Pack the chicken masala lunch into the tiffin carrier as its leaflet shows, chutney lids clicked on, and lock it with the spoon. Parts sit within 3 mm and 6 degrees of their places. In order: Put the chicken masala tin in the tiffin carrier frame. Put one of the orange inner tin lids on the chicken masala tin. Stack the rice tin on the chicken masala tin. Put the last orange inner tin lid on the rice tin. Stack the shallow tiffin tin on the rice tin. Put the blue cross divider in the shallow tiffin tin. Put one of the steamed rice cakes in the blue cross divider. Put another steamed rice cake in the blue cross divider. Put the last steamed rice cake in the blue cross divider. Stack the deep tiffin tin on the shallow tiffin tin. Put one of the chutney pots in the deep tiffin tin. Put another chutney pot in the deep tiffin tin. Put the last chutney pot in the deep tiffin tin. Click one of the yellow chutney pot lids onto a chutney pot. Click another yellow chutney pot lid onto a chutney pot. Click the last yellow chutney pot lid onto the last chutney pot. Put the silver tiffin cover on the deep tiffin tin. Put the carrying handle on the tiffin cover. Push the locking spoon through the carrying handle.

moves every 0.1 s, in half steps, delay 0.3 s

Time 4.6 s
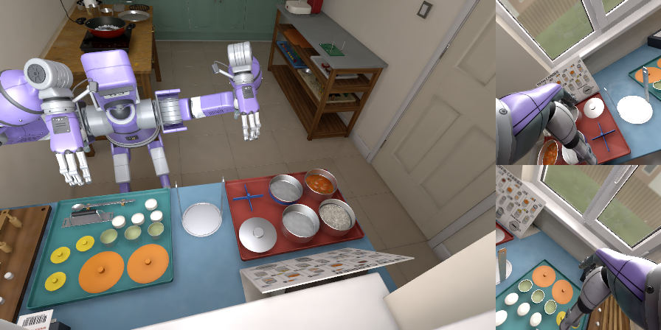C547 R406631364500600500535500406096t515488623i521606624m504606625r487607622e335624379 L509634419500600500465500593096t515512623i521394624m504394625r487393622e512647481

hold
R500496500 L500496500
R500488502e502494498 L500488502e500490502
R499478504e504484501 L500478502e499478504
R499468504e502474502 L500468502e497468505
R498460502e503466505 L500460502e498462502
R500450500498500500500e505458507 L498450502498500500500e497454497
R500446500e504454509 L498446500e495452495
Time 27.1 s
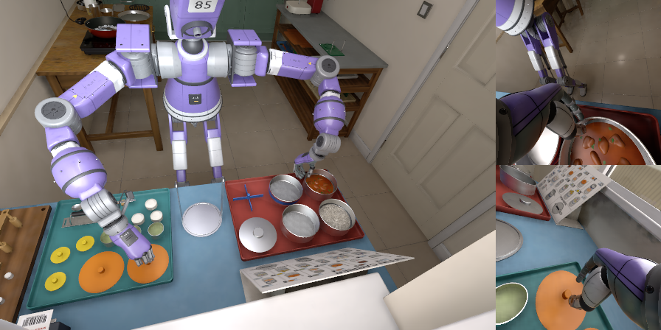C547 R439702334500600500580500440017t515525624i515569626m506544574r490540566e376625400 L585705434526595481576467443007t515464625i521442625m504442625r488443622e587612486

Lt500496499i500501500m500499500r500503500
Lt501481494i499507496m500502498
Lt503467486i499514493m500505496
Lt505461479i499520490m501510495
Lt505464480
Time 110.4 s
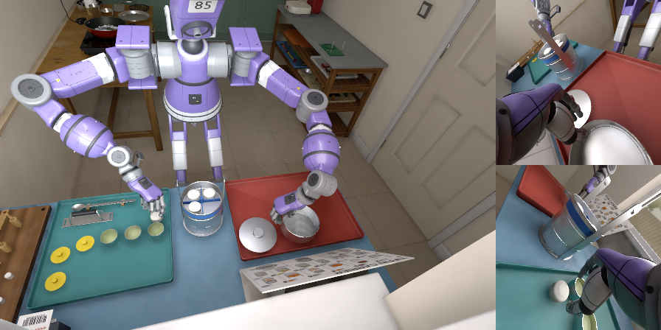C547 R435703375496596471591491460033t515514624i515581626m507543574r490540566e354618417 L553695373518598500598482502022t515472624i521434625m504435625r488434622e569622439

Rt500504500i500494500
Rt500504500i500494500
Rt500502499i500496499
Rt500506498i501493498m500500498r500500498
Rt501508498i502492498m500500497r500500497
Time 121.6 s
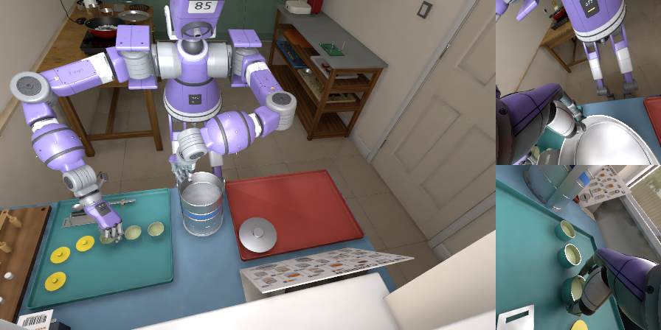C547 R403710354485595473588500452031t515515624i515579625m506544570r490540562e351618421 L466671391511598485565481426000t516462624i521446626m504447625r488454621e536612414

Rm500500497r500501497 Lt499509499i500491499m500491500r500485500
Lt499507500m500492501
Lr500490500
R500496500t501509499m500501498r500501499 L500496500i500499500
R502478500 L500478500m500499500
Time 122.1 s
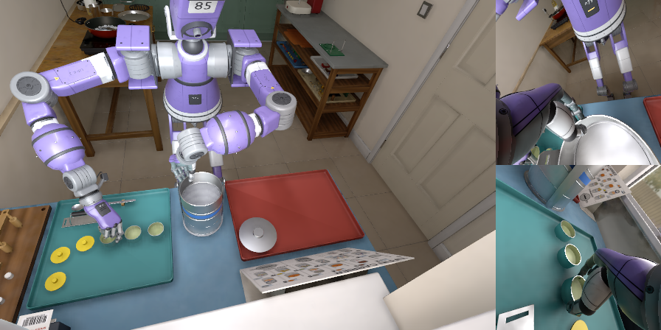C547 R403710354485595473588500452032t515515624i515578625m506544566r490540558e351618421 L466671391511598485565481426008t516465624i521441625m504443625r488448621e536612414

R506456501500498500500 L502458500t500502500i500498500m500497500r500497500
R526436502500492500500 L514454503500494500500t500507500i500492500m500491500r500492500
R548426507500484500500e498468500 L529460507502486502500t500513500i500487500m500487500r500488500e534474514
R570422510500480500500 L557472511503474503500t500513500i500487500m500487500r500487500
R580424510502478500500 L581482514503466503500
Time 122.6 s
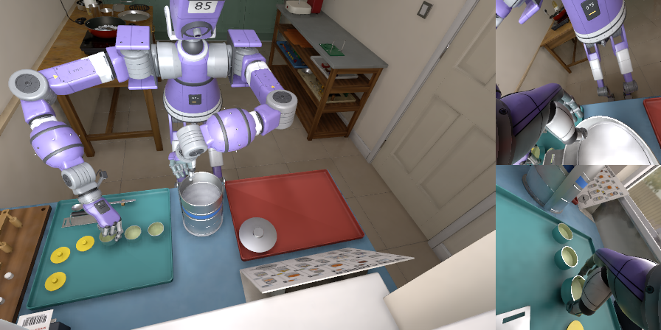C547 R404706354485595473588500452032t515515624i515578625m506545563r490542556e350616422 L466667391511598485565481426021t515472624i521435625m504436625r488435621e536610414

R588426512502478500500 L596494520503462503500
R588428512500476500500 L600502519503460505500e597502571
R588428512500476500500 L601508517505460505500e591502578
R590428512500476500500 L599512515505458505500
R590428510500476500500e540468458 L595520507503460505500
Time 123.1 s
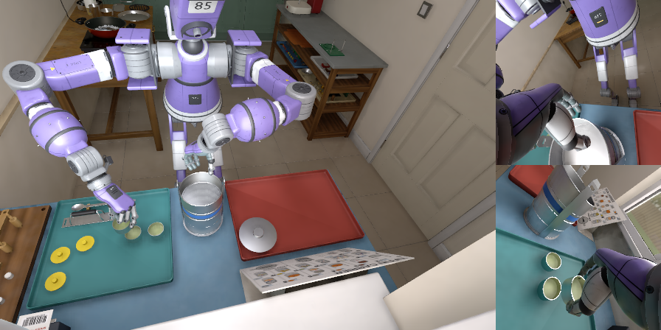C547 R421687356490595471595500467032t515515624i515578625m506545563r490542556e351610420 L481661394512599489580484443051t515486624i521420625m504420625r488420621e553607423

R588432512500476500500e544466459 L587524497503460505500
R591436513500476498500e549466458 L578532483503460505500
R594444518502476498500 L568540471501460504500
R599454525502476500500 L559548456501460504500
R599464533500474500500 L552548444501460504500
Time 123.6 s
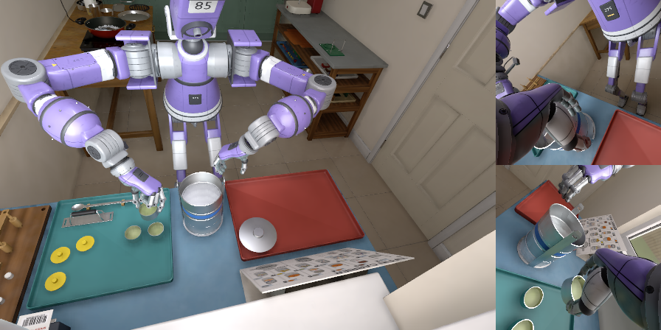C547 R444669359496595469599501488032t515515624i515578625m506545563r490542556e360602410 L506664397510599496596490475051t515486624i521420625m504420625r488419621e573609443

R593484540500476500500e562484463 L543552436501460504500
R585496540500480498500e561488467 L540554431499460504500
R566506534500484498500e549494474 L539554427497460505500
R544514524500488498500 L538556425497460505500
R522516513 L533558429497460503500e481524477
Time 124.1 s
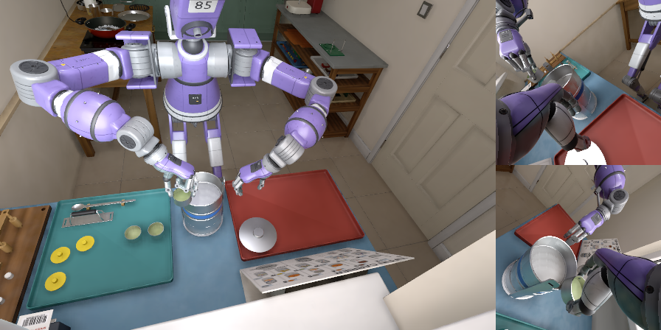C547 R469658366502595469599501510032t515515624i515578625m506545563r490542556e375597399 L521676386506600501599494511051t515486624i521420625m504420625r488419621e576615448

R511514507500496500500 L529562435497462503500
L523556452497472503500
L513546470498482502500
R500500500 L505526487
hold
